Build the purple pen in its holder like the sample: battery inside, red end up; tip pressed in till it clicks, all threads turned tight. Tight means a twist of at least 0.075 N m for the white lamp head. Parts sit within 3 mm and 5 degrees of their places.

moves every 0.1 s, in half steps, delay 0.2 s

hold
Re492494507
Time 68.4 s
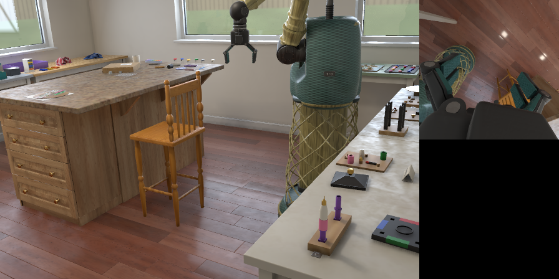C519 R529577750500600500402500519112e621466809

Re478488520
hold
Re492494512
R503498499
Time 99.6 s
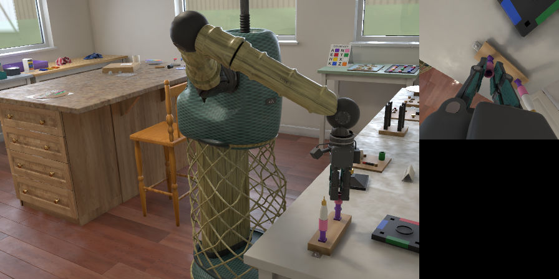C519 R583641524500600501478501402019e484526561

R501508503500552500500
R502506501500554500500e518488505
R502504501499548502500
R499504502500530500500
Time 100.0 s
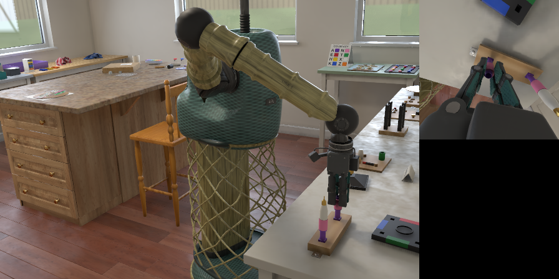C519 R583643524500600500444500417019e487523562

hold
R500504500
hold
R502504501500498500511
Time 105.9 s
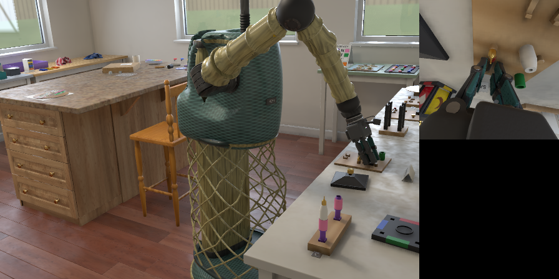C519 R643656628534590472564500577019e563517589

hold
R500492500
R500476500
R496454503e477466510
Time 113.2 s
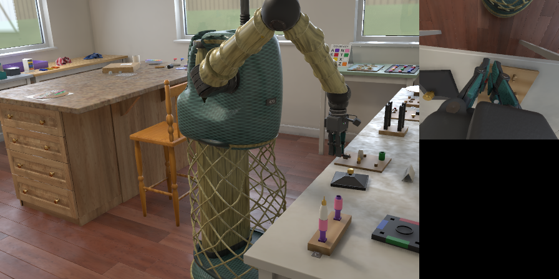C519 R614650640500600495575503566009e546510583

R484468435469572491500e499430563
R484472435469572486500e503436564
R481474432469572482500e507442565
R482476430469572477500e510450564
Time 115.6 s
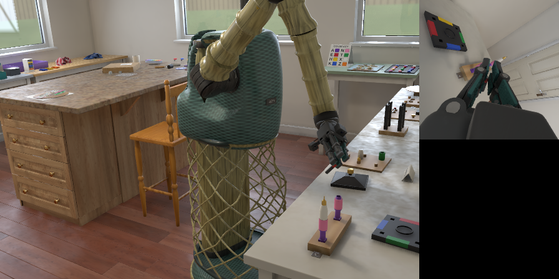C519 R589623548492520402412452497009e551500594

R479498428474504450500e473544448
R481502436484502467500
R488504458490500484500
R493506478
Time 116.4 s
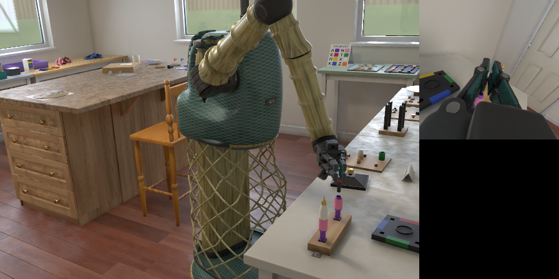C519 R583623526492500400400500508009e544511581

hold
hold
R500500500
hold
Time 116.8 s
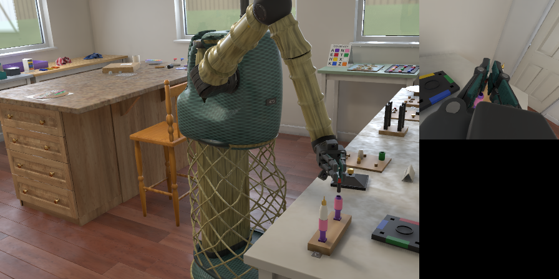C519 R583623526492500400400500508009e544511581

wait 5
R501504503
R501510503
R502512501
R500512500
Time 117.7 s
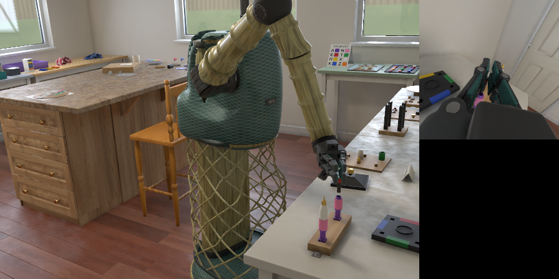C519 R583624527492500400400500508009e545512581

R499514502
R500512500
R502506501
hold
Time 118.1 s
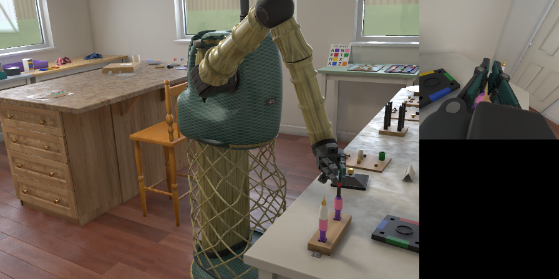C519 R583627527492500400400500508009e546515580

hold
hold
R500512500
R500524500
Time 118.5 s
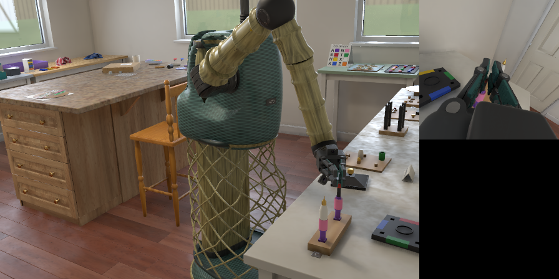C519 R583628527492500400400500508009e546515580

R500530500
R500528500
R500518500
R499510502
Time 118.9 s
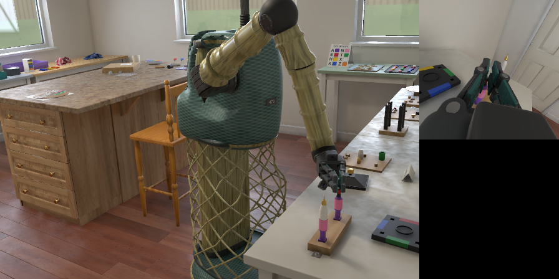C519 R583634527492500400400500508009e549520578

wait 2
R502500501
hold
R500500500500500500521
hold
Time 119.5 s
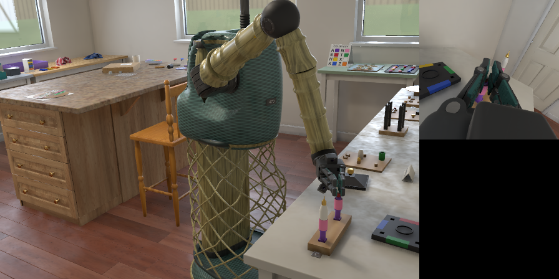C519 R583635527492500400400500508009e549521578

hold
hold
R501498503
R506492514501500503500
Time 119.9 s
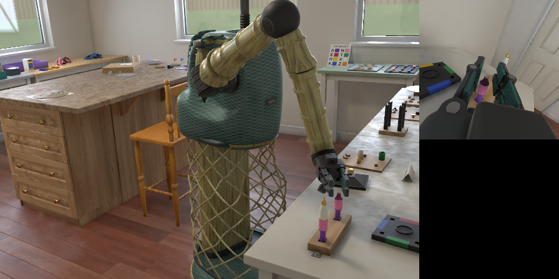C519 R583635527492500400400500508030e549521578

R514486530503500506500
R528488555512498515500
R537492576522498527500e516462533
R540496584532496539500e513454540
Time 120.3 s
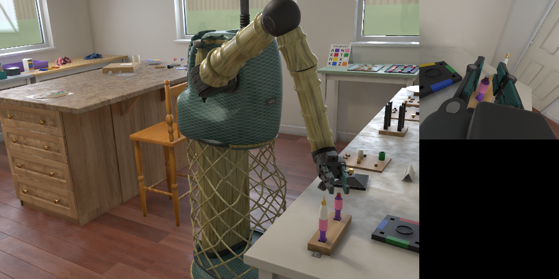C519 R585633531492502400400496508030e552517582

R542500585539492547500e510448546
R542502585540488550500e506448546
R542504585540484548500e500452543
R542506585542480549500e494456537
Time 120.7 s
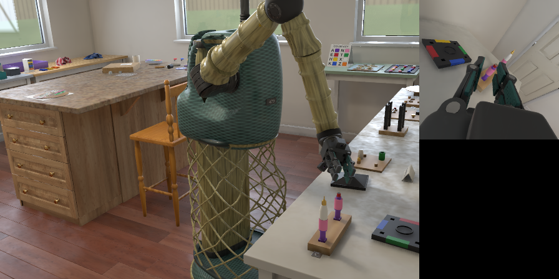C519 R594633550493525403406465498030e554507591

R542504585541478546500e492462529
R543506586542474544500e488468523
R543508586541470542500e487476516
R542506585541466539500e486482506
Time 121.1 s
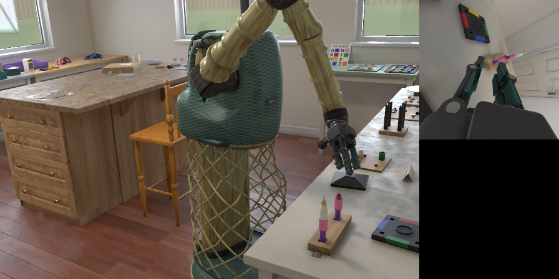C519 R603634569493551414427439470030e554498598

R541508586541464537500e484490496
R543508587542462536500e483500489
R543510586542458533500e485510481
R542510585541456530500e487518473
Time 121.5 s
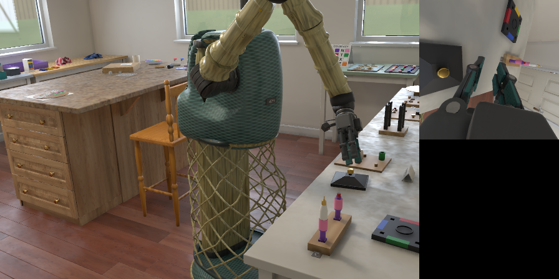C519 R612636588495573432459436435030e551496599

R542510585541454526500e489526465
R543510586541452521500e490536459
R543510586540450518500e494546454
R542512585539448516500e499554450
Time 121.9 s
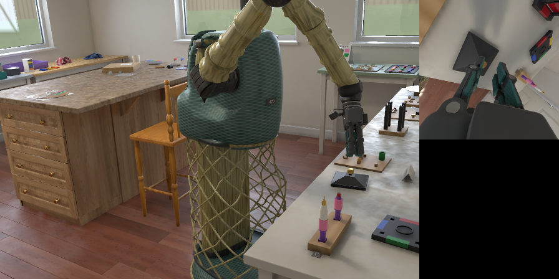C519 R621638607496589455498455411030e550501593

R541512586539448511500e503562450
R543514587539448507500e507570452
R542514585537450503500e513576457
R539516577529462501500e526564475
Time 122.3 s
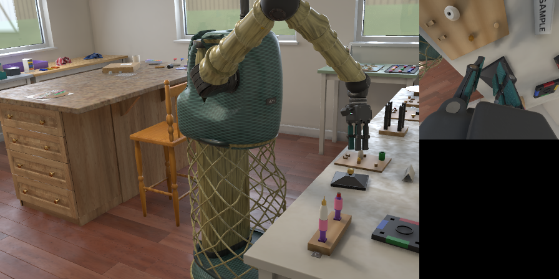C519 R631641627498598481538483409030e551514583

R534516569518476500500e534548491
R525516551510488498500
R514514530
R505508512
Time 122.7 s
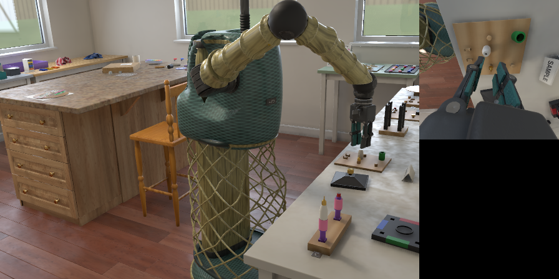C519 R639644643499600499560499420030e558524581

hold
hold
hold
hold
R500516500
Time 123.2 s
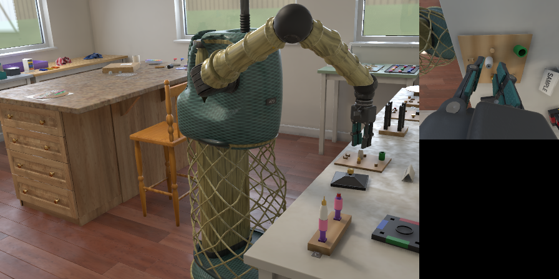C519 R640645646500600500560500420030e559525582

R502532501
R502538501e515526497
R502536501e513524496
R500528500
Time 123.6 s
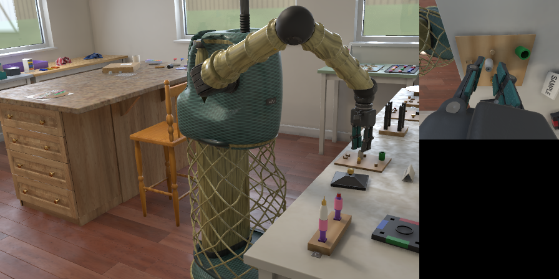C519 R640651646500600500560500420030e562528581

R500518500
R499508502
hold
hold
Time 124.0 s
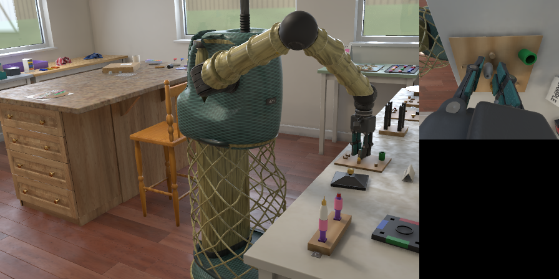C519 R640656646500600500560500420030e564530582

hold
hold
R500500500500500500470
hold
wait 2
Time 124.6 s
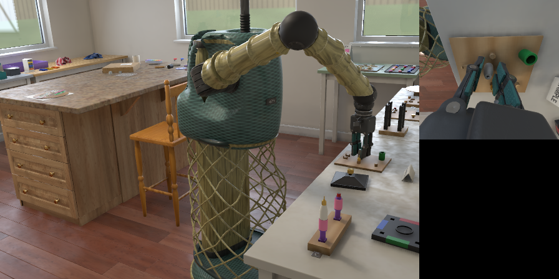C519 R640656646500600500560500420020e564530582

R500490500
R498470499500498500500
R493450487500492500500e467478490
R483432464500484500500e441476474
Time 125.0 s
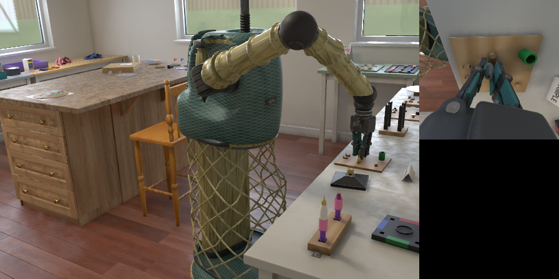C519 R640654646500600500560500420017e562528582

R471430442500474500500e420478463
R462440426500462500500e410488456
R457452417499456502500e405500453
R457460413499454502500e406506456
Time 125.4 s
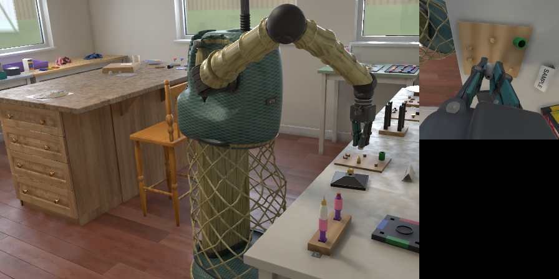C519 R635640636501600500572499431017e546524574

R454468411499452502500e405512457
R453472408499452502500e406516460
R453478408499452502500e409520466
R455482409499452502500e411520472
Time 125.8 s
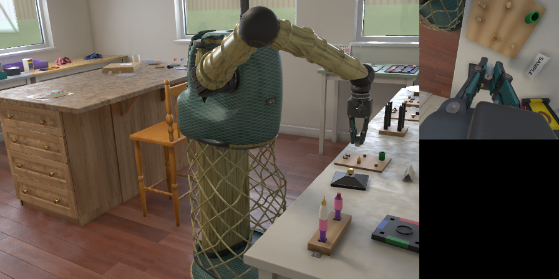C519 R625631617500600500592500461017e524527564

R456484407500454500500e414522475
R454484406500454500500e414522478
R452486405497452501500e419524483
R454488406497452501500e421526486
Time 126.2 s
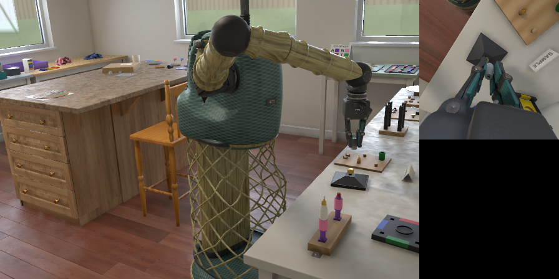C519 R615627596500600501600500496017e504532558

R454490406499454502500e427526489
R454492406499454502500e430526491
R453494408498452499500e433526495
R453496408498452499500e438524497
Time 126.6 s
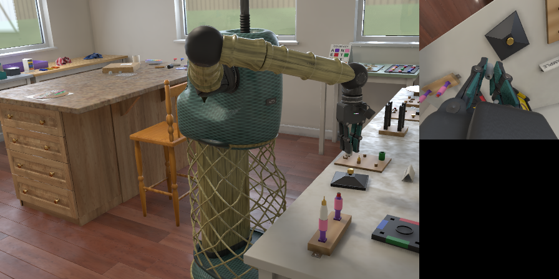C519 R604624575500600501595500532017e487538556

R454498406499452502500e445528497
R454500406499452502500
R454502406498454499500
R451502407498456499500
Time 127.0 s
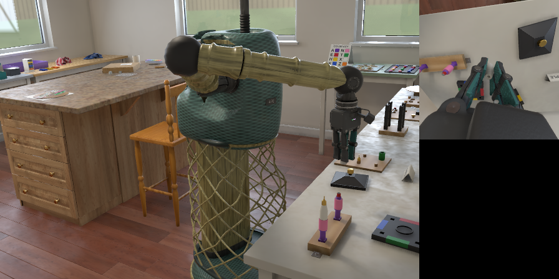C519 R593624554500600501577500564017e474544555

R455504413499462502500e464526499
R462508422499474502500
R471512438497484501500
R483512464
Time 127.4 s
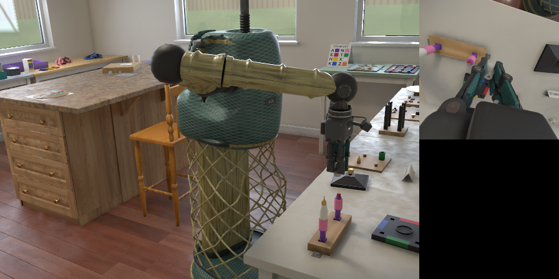C519 R583625534500600501554499584017e466549555

R492508485
R497504494
R499502497500500500500
hold
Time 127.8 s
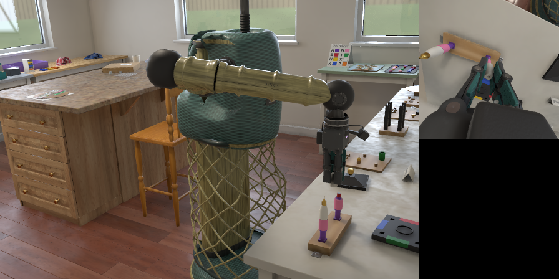C519 R579627526500600500549500587017e464550555

hold
hold
hold
hold
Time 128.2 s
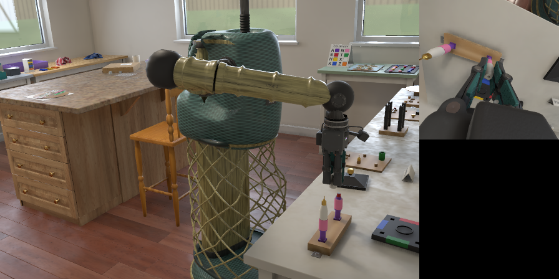C519 R579628526500600500549500587017e464550555

hold
hold
hold
R501498503
hold
R502498501
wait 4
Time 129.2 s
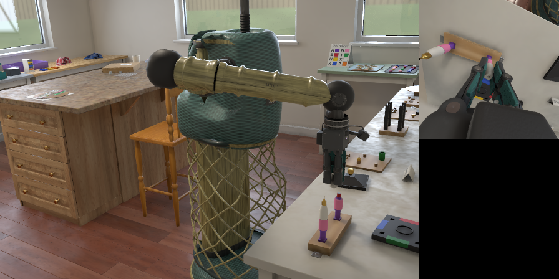C519 R579627526500600500549500587017e464550555

hold
R511504497
R520510492
R520514492
R512516495
R504518497
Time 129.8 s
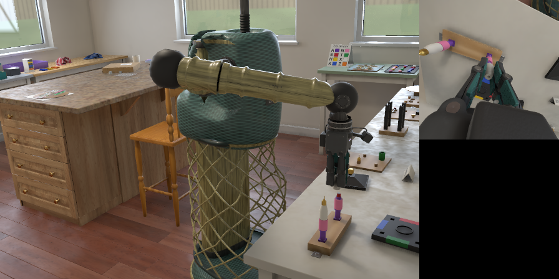C519 R582629524500600500549500587017e468550554

R500520500e497518496
R501520503e497518496
R501518503e501506498
R499510502
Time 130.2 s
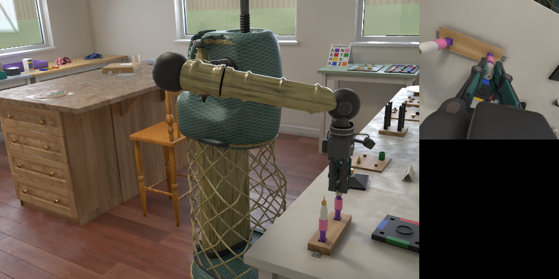C519 R583634524500600500549500587017e468553554

hold
hold
hold
hold
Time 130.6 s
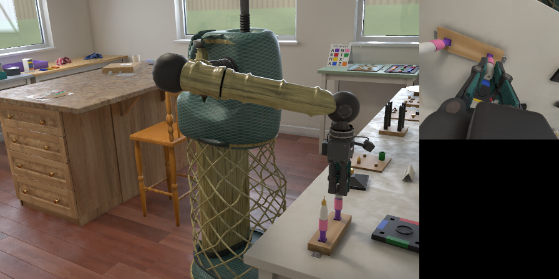C519 R583635524500600500549500587017e468553554

R502504501
R502502501500518500500
R500502500500552500500
R500500500500580500500e502494501
R501502503500594500500
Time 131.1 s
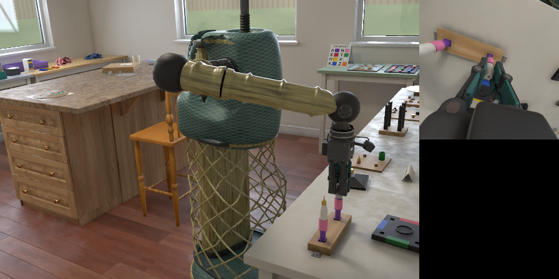C519 R583635524500600500559500581017e469552554

R501502503500598500500e504490502
R501502503500600500500
R502504501501600498500e504490502
R502504501501600498500
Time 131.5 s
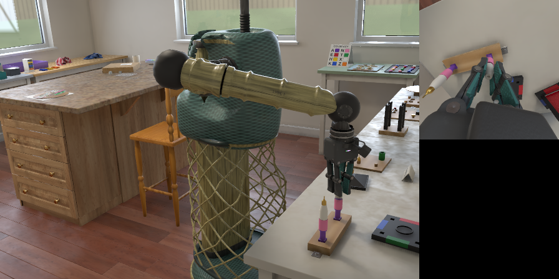C519 R583635524500600500597500522017e470550554

R501504503500600500500e504492502
R501504503502598501500
R501504503503598499500
R501504503501600498500e505488503
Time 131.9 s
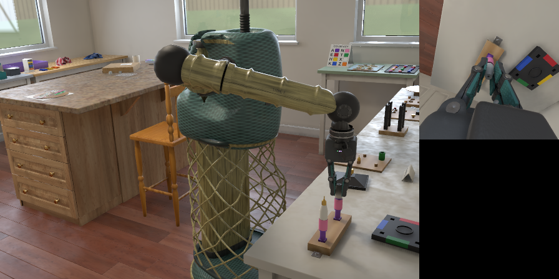C519 R583635524500600499586500448017e470547555

R501504503500600500500
R502504501502600501500e508488502
R502504501503600499500
R501504503503600499500e507486504
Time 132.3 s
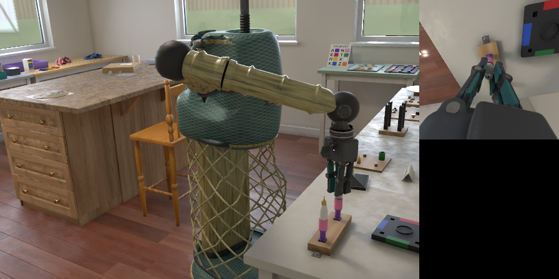C519 R583635524500600499526499403017e472543556

R501504503503598499500
R501504503502598501500e509482505
R501504503502600501500e510486503
R501504503503602499500
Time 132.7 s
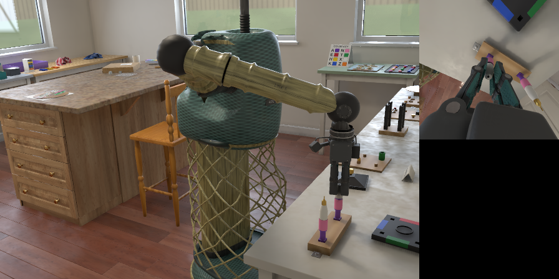C519 R583635524500600499452500412017e473539557

R501504503501604498500e511480506
R501504503500604500500
R502504501503604499500e512480506
R502504501503604499500e512482506
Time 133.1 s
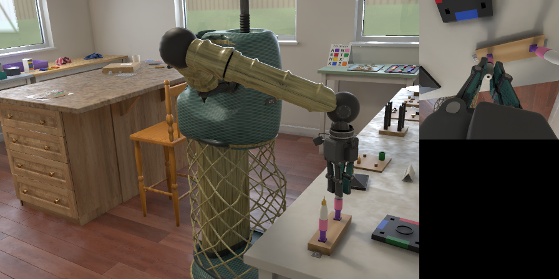C519 R583635524500600499404500472017e476534558

R501504503503604499500e514478507
R501504503500604500500e516474508
R501504503500604500500
R501504503502604501500e521472511
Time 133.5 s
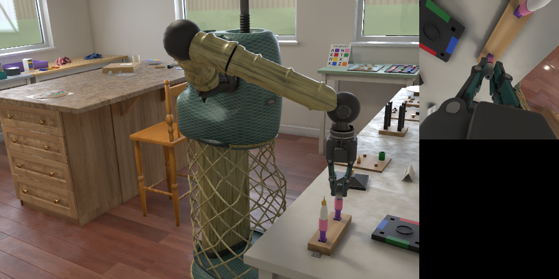C519 R583635524500600500413500549017e479529560

R501504503503604499500
R501504503503590499500e521474511
R501504503502562501500
R501504503502540501500e512492504
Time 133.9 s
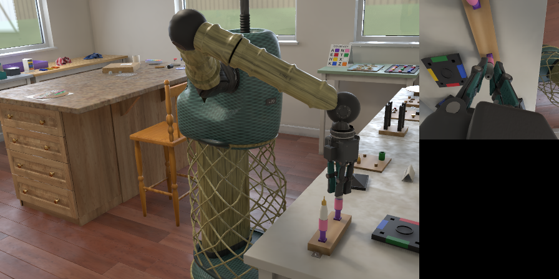C519 R583635524500600499473501596017e483522563

R501504503502532501500
R499504502503530499500
R501504503503530499500
R502506505502530501500e535468516
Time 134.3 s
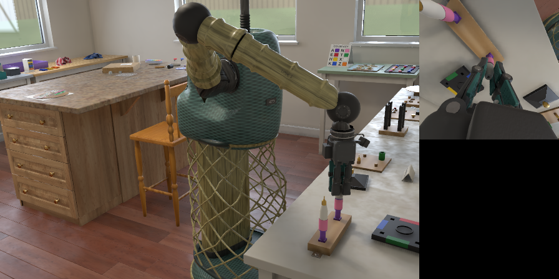C519 R583635524500600499505501600017e485519565

R502506505502532501500e578430541
R502506505502534501500e606412560
R503506504502536501500e613422565
R501506503502536501500e610440562
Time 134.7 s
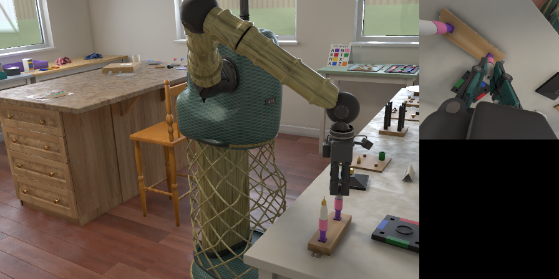C519 R583635524501600500530500596017e500505573

R499506502502538501500e601456557
R499508502502538501500e597468552
R499508502502538501500e600478554
R499508502501548503500e618484563
